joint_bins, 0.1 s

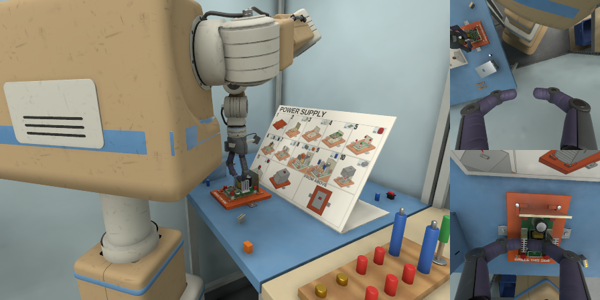R joints 107 17 -125 120 -56 -1 -37, 307 -178 48, 0 0 -100, -71 -71 0, 5, tips 0 -13 130, 0 9 129. L joints 149 17 -94 109 -84 57 123, 264 139 379, 0 0 -100, -51 86 0, 25, tips 0 21 130, 0 -20 130. Torso joints 537. Base. Camera -386 -371 350, 91 31 -27, 31 -95 -3

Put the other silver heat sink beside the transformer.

129 128 129 129 127 129 129 25 128 127 128 128 129 128 128 128 128 128 128 128 128 49 128 128 128 128 128 128 128 128 128 128
